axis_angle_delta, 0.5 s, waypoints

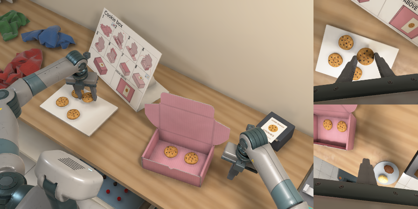R 589 -264 168, 6 21 -98, 10 -98 -20, 0. L 755 465 69, 17 5 -98, 31 -95 0, 56. Base. Camera -335 -474 1581, 58 32 -75, 46 -89 -2

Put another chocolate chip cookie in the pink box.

right position: -0.1 0.0 0.0; gripper: 0.0
left position: -4.9 -12.8 5.7; rotation: 0.04 0.04 -1.00 3.3; gripper: 5.5
base: 0.0 0.0 0.0
